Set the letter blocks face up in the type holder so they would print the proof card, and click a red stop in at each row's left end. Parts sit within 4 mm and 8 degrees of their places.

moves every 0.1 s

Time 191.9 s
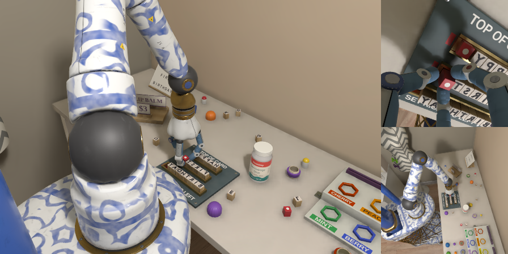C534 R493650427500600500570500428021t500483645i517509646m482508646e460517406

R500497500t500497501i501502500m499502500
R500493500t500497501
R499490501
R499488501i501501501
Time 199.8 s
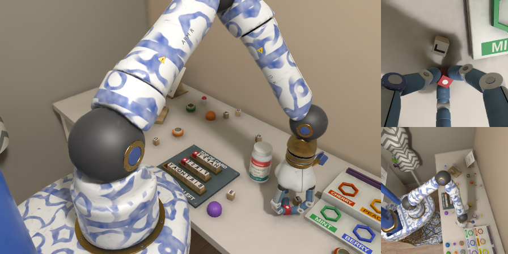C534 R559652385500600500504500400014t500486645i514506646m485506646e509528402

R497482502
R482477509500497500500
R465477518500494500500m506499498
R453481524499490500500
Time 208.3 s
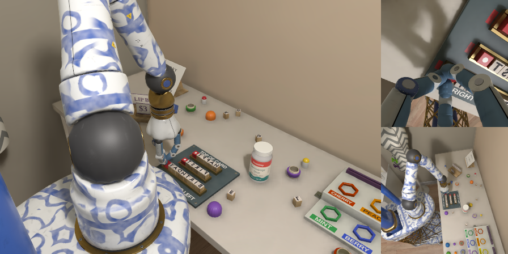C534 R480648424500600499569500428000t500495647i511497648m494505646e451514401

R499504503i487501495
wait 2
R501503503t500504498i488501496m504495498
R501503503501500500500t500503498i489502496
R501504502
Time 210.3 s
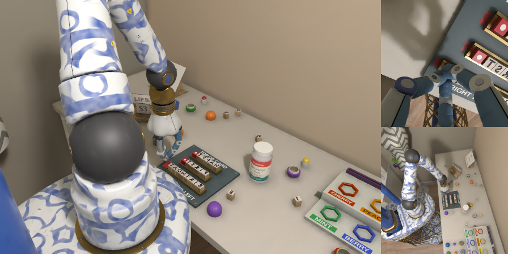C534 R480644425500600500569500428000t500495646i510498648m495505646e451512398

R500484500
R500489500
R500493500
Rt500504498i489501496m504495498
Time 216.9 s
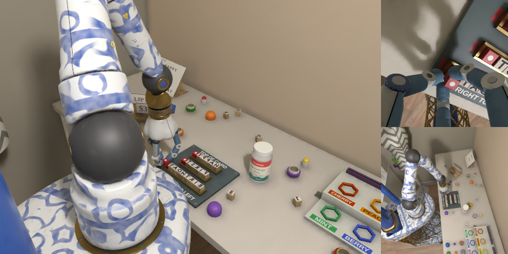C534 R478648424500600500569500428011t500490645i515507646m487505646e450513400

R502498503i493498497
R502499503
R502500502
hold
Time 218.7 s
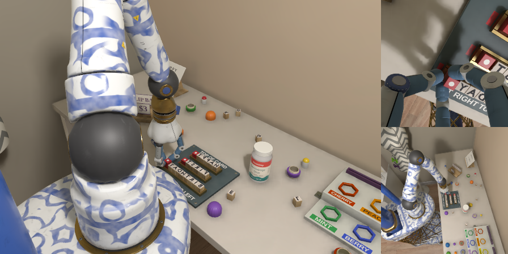C534 R480649425497600507567508426010t500490645i515505646m487504646e459512400

Rt500492501i500503500m498504500
Rt500490502i503505501m495506501
Rt500492501i503505501m495507501
Ri503504501m495506501
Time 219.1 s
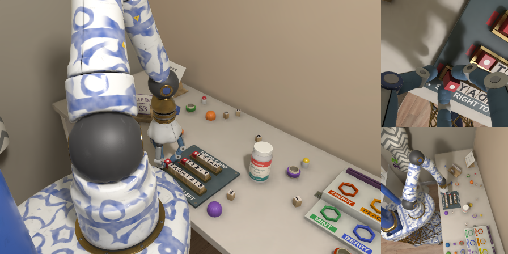C534 R480649425496600507567508426024t500480646i517510646m483510647e459512400

Rm498502500
Ri501501500
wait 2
R500496500500500499500
R500493500499500499500
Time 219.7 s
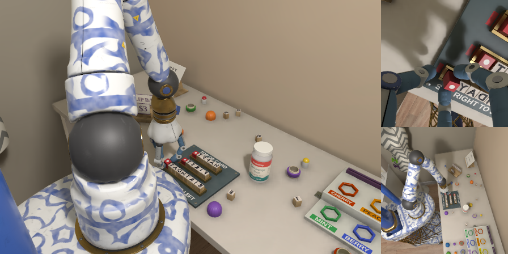C534 R480648425497600507567507426027t500479646i519511647m481511646e459511400

R500490499497499499500
R501489498496499498500
R502491497496498498500
R502493498497498498500
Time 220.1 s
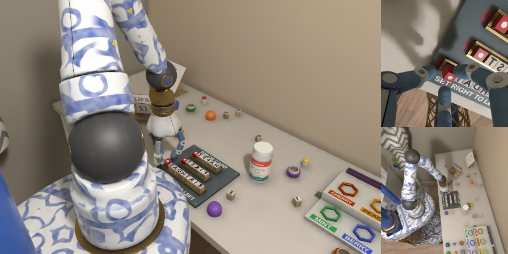C534 R480644424499600502569503427027t500479646i519511647m481511646e452510397

R502496499498499498500
hold
hold
hold
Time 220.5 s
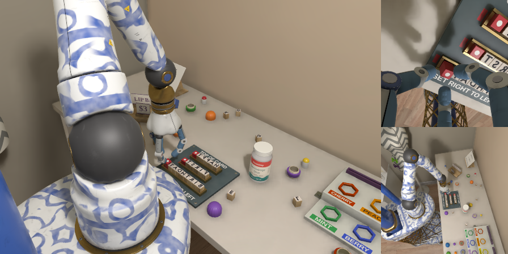C534 R481643424500600501569500428027t500479646i519511647m481511646e450510397

Rt500504500i496497500m504497500
hold
Rt500504500i496497500
Rt500504500i496497500m504498500
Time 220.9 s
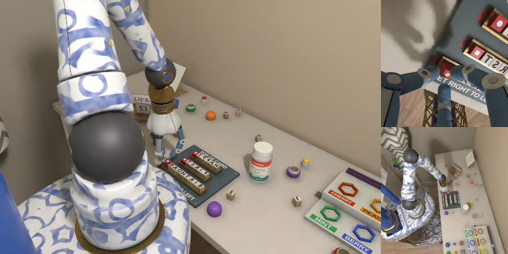C534 R481643424500600501569500428018t500483646i515508647m485508647e450510397

Rt500504500i496498500m504498500
Rt500504500i495498500m504498500
Rt500504500i495498500m505498500
Rt500504500i495497500m505498500
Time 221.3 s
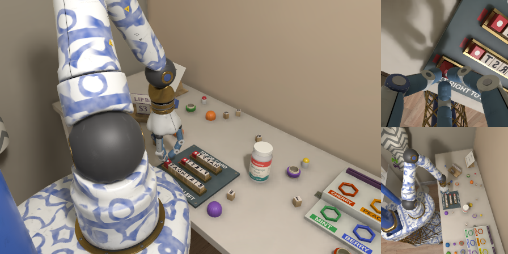C534 R481643424500600501569500428009t500488646i511506647m489507647e450510397

Rt500504500i495497500m505497500
Rt500504500i495497500m505497500
Rt500504501i496497500m505497500
Rt500505500
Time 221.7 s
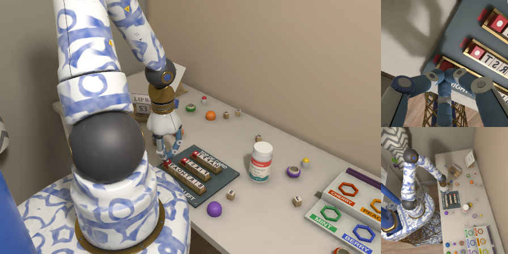C534 R481643424500600501569500428000t500491647i507504648m493504648e450510397

Rt500504498i494497497m506497497
Rt500505497i492496496m508495496
Ri493496496m507495496
R499501499t500505498i493496496m507496496
R499503499m507496496
R500504499
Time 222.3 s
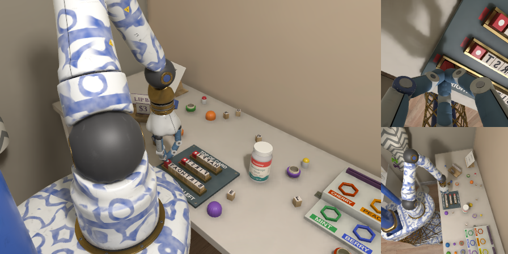C534 R480644423500600500569500428000t500492647i506503648m494504648e450511397

R501503500
R501503500
R500503501
R500504501
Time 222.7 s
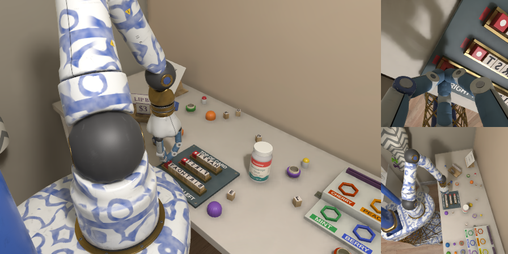C534 R480645423500600501569500428000t500492647i506503648m494503648e451511398

R501505501
R501506501
R501508501
R501510501
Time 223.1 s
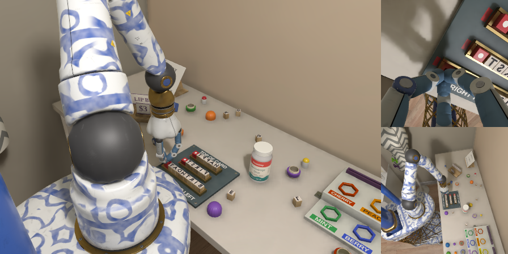C534 R480646424500600501569500428000t500492648i506503647m494503647e452512399

R501510501i494497497m506497497
R500510501t500505497
R500512501
R500513501t500505497i495498497
hold
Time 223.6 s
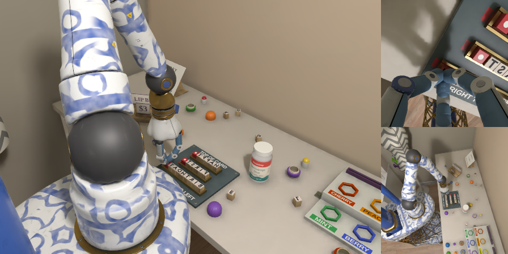C534 R481647423501600501569500428000t500491647i506502646m494502646e452513400

hold
Rt500506497i493498497m507498497
hold
Rt500507497i492498498m508497498
R500507502t500502499i496500500m504500500
R500498502t500483502i514510504m487510504
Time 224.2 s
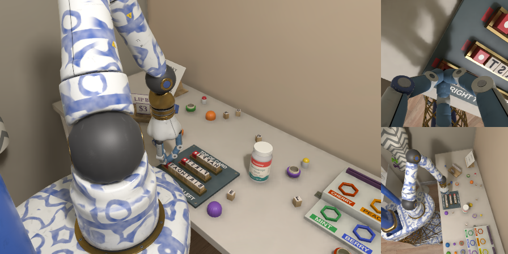C534 R481647424501600500569500428000t500491647i506503646m493502646e452513400

R506483503t500463501i527517502m473517502
R517464505t500460500i537522500m463522500
R530456508t500472498i530517498m470517498
R542461511t500487498m482511498
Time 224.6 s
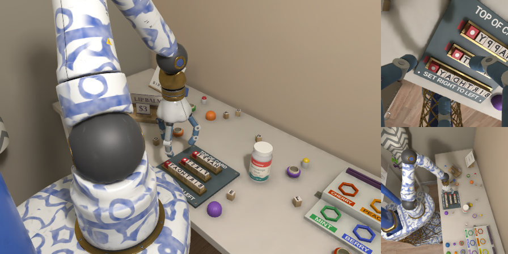C534 R490633426500600501569501428080t500450647i541524647m459523647e452507393

R546471513499500500500t500495499
R542479511
R532487508i501501500
R521494505
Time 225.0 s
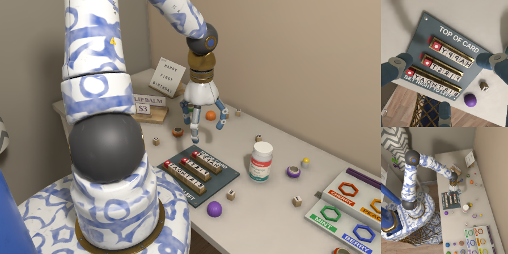C534 R506625431500600500569501428089t500447647i546526646m455527647e458507394

R510498503
hold
R501500500
hold
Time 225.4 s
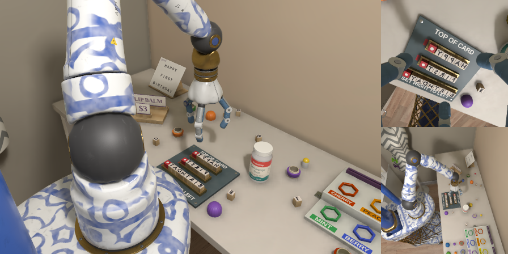C534 R507625431500600500569500428090t500447647i546527647m454527647e460508395

R500500500
hold
hold
hold
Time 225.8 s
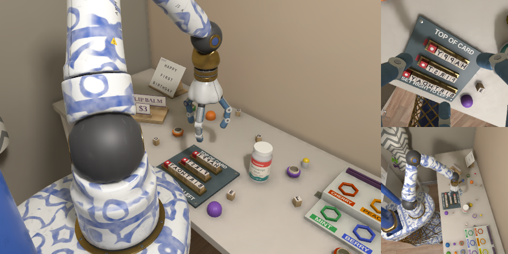C534 R507625431500600500569500428090t500447647i546527647m454527647e460508395

hold
hold
hold
hold
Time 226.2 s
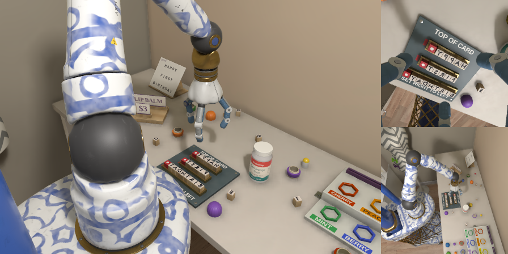C534 R507625431500600500569500428090t500447647i546527647m454527647e460508395

done
